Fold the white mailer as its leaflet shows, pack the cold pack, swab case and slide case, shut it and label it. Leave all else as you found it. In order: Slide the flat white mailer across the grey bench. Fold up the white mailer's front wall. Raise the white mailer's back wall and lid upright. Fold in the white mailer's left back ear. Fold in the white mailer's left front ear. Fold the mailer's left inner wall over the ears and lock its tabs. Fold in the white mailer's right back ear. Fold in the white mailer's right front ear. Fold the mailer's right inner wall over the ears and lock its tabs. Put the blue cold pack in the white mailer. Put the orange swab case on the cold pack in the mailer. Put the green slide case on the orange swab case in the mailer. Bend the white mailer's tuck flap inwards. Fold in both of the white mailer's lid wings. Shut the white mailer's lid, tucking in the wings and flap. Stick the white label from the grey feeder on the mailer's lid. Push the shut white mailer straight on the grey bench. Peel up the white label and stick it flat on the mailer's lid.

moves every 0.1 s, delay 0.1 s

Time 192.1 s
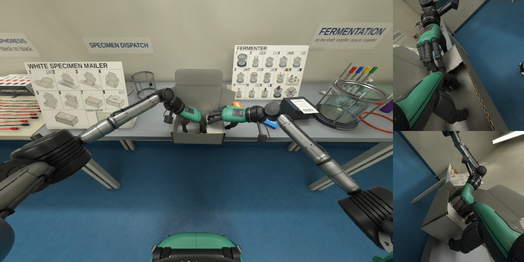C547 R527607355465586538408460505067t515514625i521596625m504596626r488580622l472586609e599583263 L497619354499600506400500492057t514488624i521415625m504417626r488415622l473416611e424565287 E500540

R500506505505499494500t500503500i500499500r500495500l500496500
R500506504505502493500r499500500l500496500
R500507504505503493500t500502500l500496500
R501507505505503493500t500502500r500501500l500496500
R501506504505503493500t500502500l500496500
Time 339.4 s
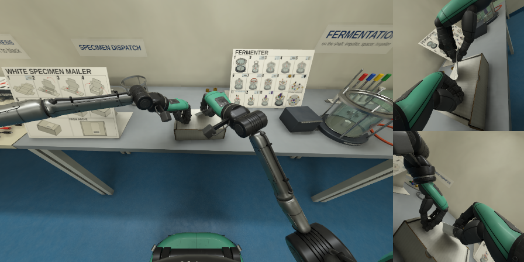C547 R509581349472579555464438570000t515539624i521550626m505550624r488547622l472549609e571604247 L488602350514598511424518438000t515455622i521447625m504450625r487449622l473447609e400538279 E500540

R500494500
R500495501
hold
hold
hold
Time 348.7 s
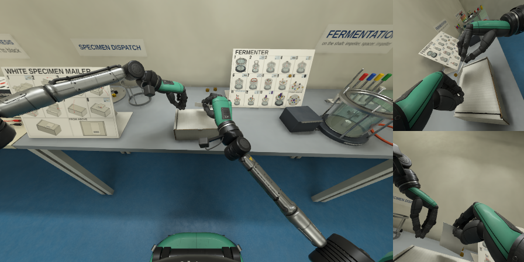C548 R510576354456538581510412547000t515539624i521551626m504549624r488547622l472549609e582603241 L484590360516598507412517455000t515457624i521446626m504450625r487449622l473447609e404540282 E500540

R501501500500498499500
R501502501501496497500
R501502502501494495500
R502503502501492493500
R502504502501492493500
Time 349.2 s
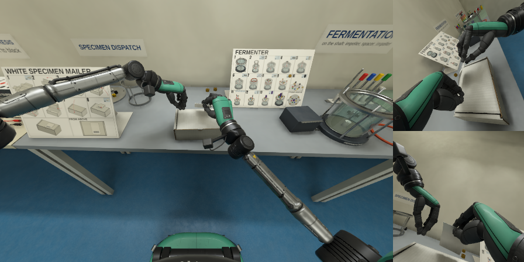C548 R510577354453540579502411546000t515539624i521551626m504549624r488547622l472549609e585601242 L484590361516598507412517455000t515457624i521446626m504450625r487449622l473447609e404540282 E500540

R502505501500493495500
R501505500500496497500
R500506500 L501500500
R500506500 L506500501
R500505499 L512500503
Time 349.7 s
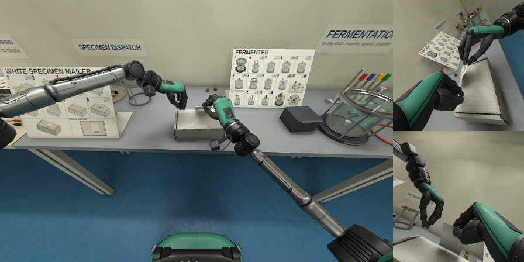C548 R510581354450543575492411545000t515539624i521551626m504549624r488547622l472549609e591597245 L484590361516598507412517455000t515457624i521446626m504450625r487449622l473447609e404540282 E500540

R500505497501500500500 L519499505e513496509
R500507495503500500500 L524499506e517495511
R500510492504500500500 L526499506
R500511491504500500500 L525500506
R499511491504499501500 L525500506
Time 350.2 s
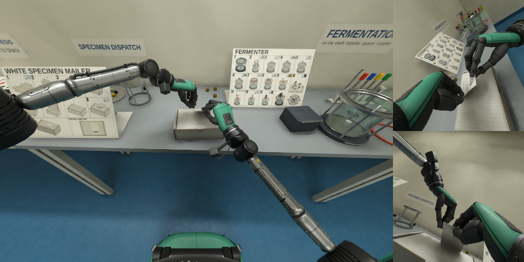C548 R510584352450540577492410542000t515539624i521551626m504549624r488547622l472549609e584602238 L494590363516599507412517455000t515457624i521446626m504450625r487449622l473447609e412539287 E500540

R500512493504500501500 L524501506
R500513494503500500500e455509475 L519505505
R500513494503500500500e460504480 L514509503
R500512495 L508512502
R500511495502500500500 L503512501
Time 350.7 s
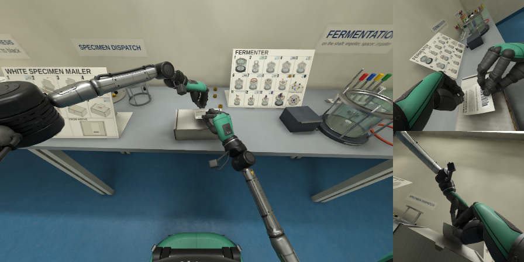C547 R510592348449535579492407536000t515539624i521551626m504549624r488547622l472549609e562609224 L506593367516599507412517455000t515457624i521446626m504450625r487449622l473447609e421540291 E500540

R500505497502500500500 L501511500
L500511500
L499509500
R500500500 L500506500
L500503500
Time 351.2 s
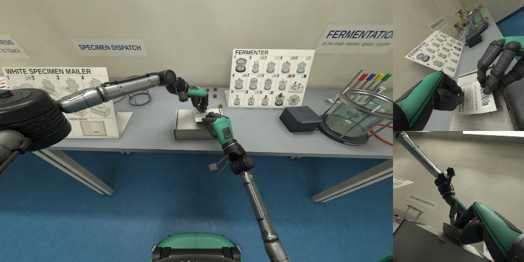C547 R511594347449533580492406534000t515539624i521551626m504549624r488547622l472549609e557609221 L506599367516598507412517455000t515457624i521446626m504450625r487449622l473447609e423543292 E500540

hold
hold
L500500499
L500502499
L500504500
L500504500
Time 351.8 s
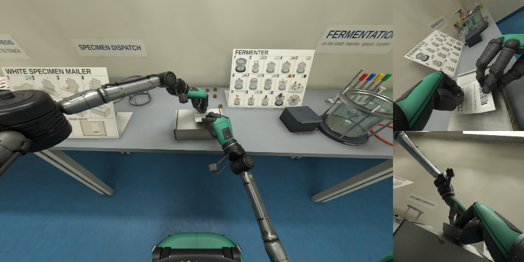C547 R511594347449533580492406534000t515539624i521551626m504549624r488547622l472549609e557609221 L506600367516598507412517455000t515457624i521446626m504450625r487449622l473447609e423544292 E500540

L500504500
L500505500
L500506500t501496498i500504498
Lt501491496i499507497m500503498
Lt501488495i499509497
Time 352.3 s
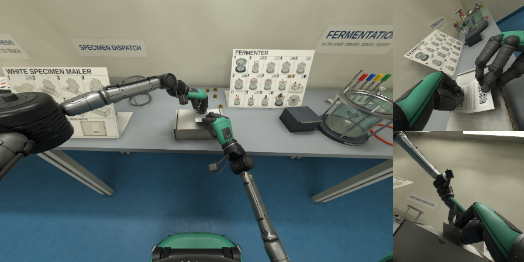C547 R511594348449533580492406534000t515539624i521551626m504549624r488547622l472549609e557609221 L507602367516598508412518455000t515456623i521447625m504450625r487449622l473447609e423545292 E500540

Li499508497
hold
hold
Rt500505499i500496499m500497499 L500505500
Rt499500500i500499500m500499500
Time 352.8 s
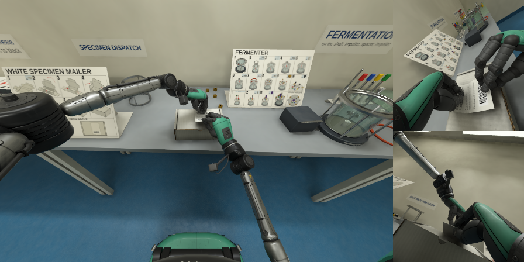C547 R511594348449533580492406534000t515539624i521551626m504549624r488547622l472549609e557609221 L507602367516598508412518455000t515454622i521447626m503451624r487449622l473447609e423545292 E500540

Rt500499500i500501500m500501500r500501500l500501500
Rt500498500i500502500m500502500r500502500l500502500
Ri500507502m500503500r500503500l500503500 L500506500
Rt500498500i500507501m500504500r500504500l500504500
Rt500491500i500514500m500510501r500511500l500510500
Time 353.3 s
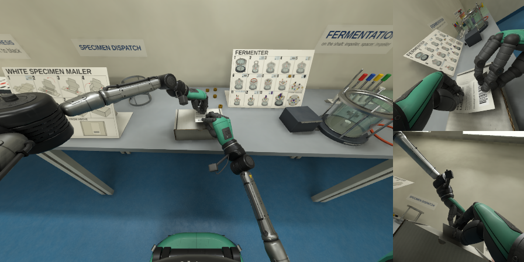C547 R511594348449533580492406534002t515536624i521553626m504552624r488549622l472552609e557609221 L506602367516598508412518455000t515454622i521446626m503451624r487449622l473447609e423545292 E500540

R500500501t500485499i500510498m500514501r500514500l499515500 Lm501503499
Rt500485499i500511499l500511500
Rt500490499i500506500r500509500l500508500
Rt500495499l501505500
Rm500501500l500503500
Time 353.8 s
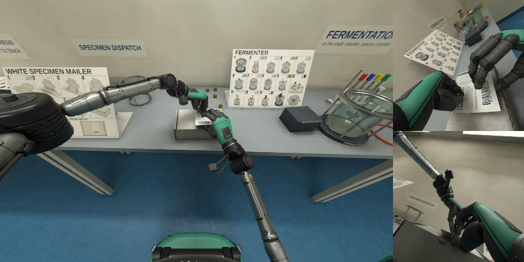C547 R510593348449533580492406534031t515521623i521567625m504566625r488566622l472568609e557609222 L507602367516598508412518455000t515454622i521446626m504451624r487449622l473447609e423545292 E500540

R502501498t500497500
R504502494e507500494
R507502490t500498501e511500490
R509501487e512499488
R510499485t501498501e512498485
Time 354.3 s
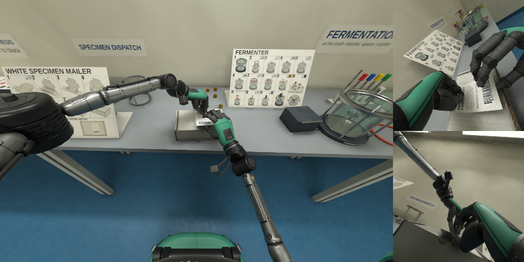C547 R512593346449533580492406534030t515522623i521567625m504567625r488568622l472570609e559609220 L507602367516598508412518455000t515454622i521446626m504451624r487449622l473447609e423545292 E500540

R511497483
R514493483497500498500
R520489487494500496500t500503500 Lt501491497
R521488493492500494500t500505500
R520490498490500494500t500505500
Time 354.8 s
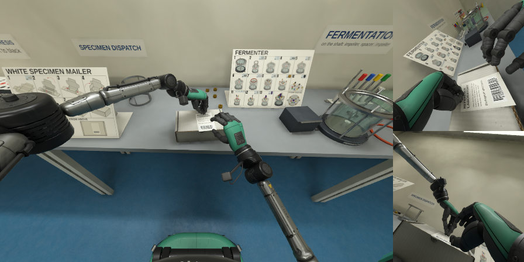C547 R520590338451539578489409539031t515522624i521567625m504567625r488568622l472570609e575606214 L507602367516598508412518455000t515453622i521445626m504451624r487449622l473447609e423546292 E500540

R519493500489500493500e583452533
R521494501488500492500e568445532
R524492502487499490500e560433532
R527491502485499489500t499501500e551424529 Lt501492496
R528490502484500489500 Lt501496498i500507498m500502500
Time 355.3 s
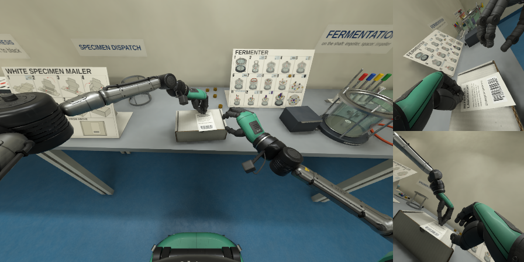C547 R531586337458562566475422558027t516526624i521567625m504567625r488568622l472570609e616579231 L507602367516598508412518455000t515453622i521445626m504451625r487449622l473447609e423545292 E500540

R528491502484500489500 Lt500499499i500505499m500501500
R528491502484500489500 Lt500500499
R528490502484500489500 Lt500496498i499506498
R527490502484500490500 Lt501492496i499508496m500502499
R525490502485500491500 L499506500
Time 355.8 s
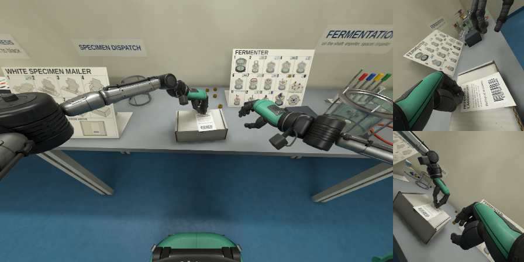C547 R547582337474586544462449577026t515526624i521567625m504567625r488568622l472570609e629546238 L507602367516598508412518455000t515454622i522446626m504451624r487449622l473447609e423545292 E500540

R522491502485499491500 Lt501491497i499508497
R518493501487499492500
R513495501491499494500 L499506501
R508497501494500496500 L499507501t501491497i499509497
R503499501
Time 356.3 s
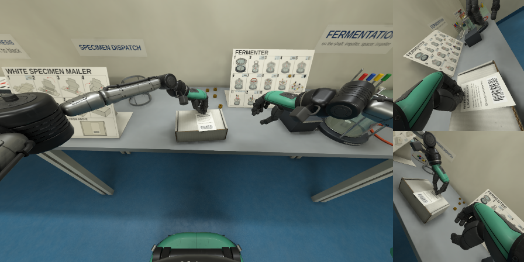C547 R558579337488596524456473585026t515527624i521568625m504567625r488568622l472570609e629542239 L507602367516598508412518455000t515453622i522446626m504451624r487449622l473447609e423545292 E500540

hold
L499506500
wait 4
R500501502
hold
hold
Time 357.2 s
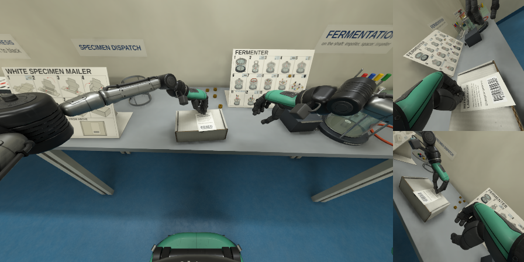C547 R558579337488597523456474586026t515527624i521568625m504567625r488568622l472570609e629543240 L507602367516598508412518455000t515453622i522446626m504451624r487449622l473447609e423545292 E500540

hold
R491502499503499502500t500497500i500502500m500503500r500503500l500503500 L499501501
R481505498507499504500 L499496500
R471509496510499505500i500502500 L495490496500497500500
R463510493512498507500 L490486490500495500500
R458511492514498508500 L485489483500493500500
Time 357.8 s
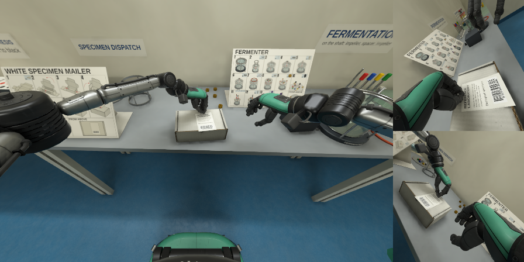C548 R551581336483594531456465583031t515524624i521569625m504570625r488570622l472572609e629544240 L506600366516598508413517454000t515453622i522446626m504451625r487449622l473447609e421544291 E500540

R456512492516498508500 L481493479500491500500
R455513492516498509500 L479496477500490500500
R455512493516498509500 L479497477500489500500e473481484
R456512493516498508500 L479497477499489500500t501499500i499505498m500501500
R457512493516498508500 L480498478499490500500t500501500i499503499m501500500
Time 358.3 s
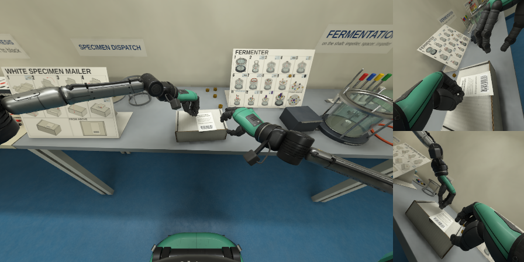C548 R526587332467578554461437567031t515524624i521570625m504570625r488571622l472572609e623564243 L496596355514598511422518440000t515453622i522446626m504451625r487449622l473447609e406535284 E500540

R460514496515498508500 L485505485499493500500t500501500
R465515501513498507500 L492511492499496500500
R478517507508499504500e467534490 L498512497i500503499m499500500
R490517512e480518498 L500509500m499500500
R497513513 L500505501
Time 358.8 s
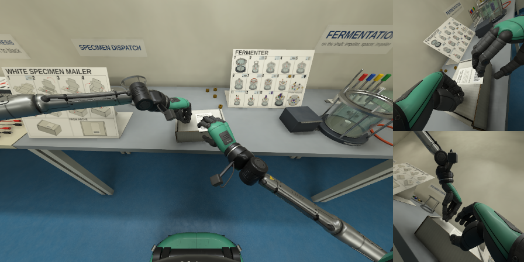C547 R507594332456558569469419549031t515524624i521570625m504570625r488571622l472572609e603592236 L489599348513598512430518431000t515456623i522446626m504450625r487449622l473447609e399534278 E500540

R500510510 Li499502499
R500505505
L500500499m501501500
hold
hold
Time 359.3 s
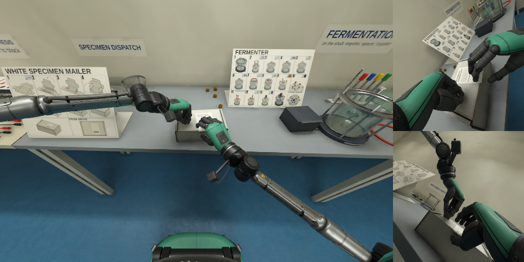C548 R506598337456558569469418549031t515524624i521570625m504570625r488571622l472572609e599595236 L489600348513598512430517431000t515456623i521446626m504450625r487449622l473447609e399535278 E500540

hold
hold
R500499500
hold
R501499500
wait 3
L500500500
L500502500
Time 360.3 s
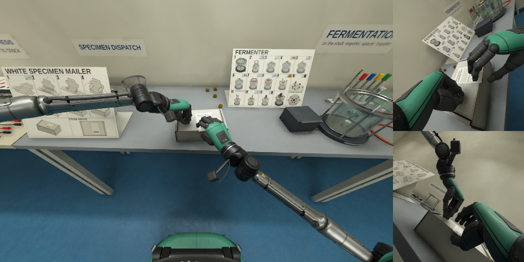C548 R506598337456558569469418549031t515524624i521570625m504570625r488571622l472572609e599595236 L489600348513598512430517431000t515456623i521446626m504451625r487449622l473447609e399535278 E500540

L500503500
L500503500
L500503500
L500503500
L500503500
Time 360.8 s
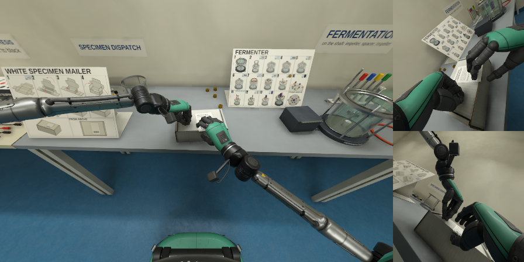C548 R506598337456558569469418549031t515524624i521570625m504570625r488571622l472572609e599595236 L489602348513598512430517431000t515456623i521446626m504451625r487449622l473447609e399536279 E500540

L500504500t501495498i500505498m500501499
R500500500 Lt501489496i499508497m500503498
hold
Li499508497
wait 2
R499500501
R499500504 L500504499
R500500506
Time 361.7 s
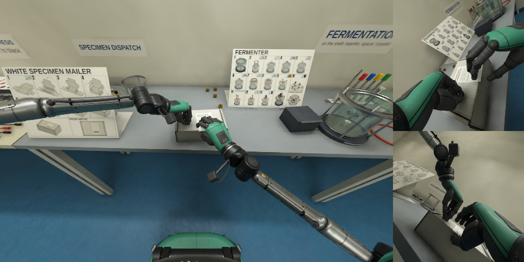C547 R506598337456558569469418549031t515524624i521570625m504570625r488571622l472572609e599595237 L489602348513598512429518431000t515454623i522446626m504451624r487449622l473447609e399536279 E500540

R500500506
R499500505
R499500505
R500500505
R500499505
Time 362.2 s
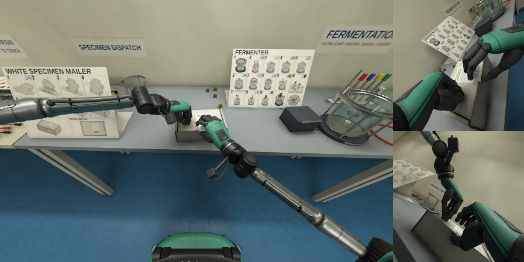C547 R506598340456558569469418549031t515524624i521570625m504570625r488571622l472572609e598595239 L489602348513598512430518431000t515454622i522446626m504451624r487449622l473447609e399536279 E500540

R499497504
R500496503
R500495503t500502500
R500495503
R500495503t499505499
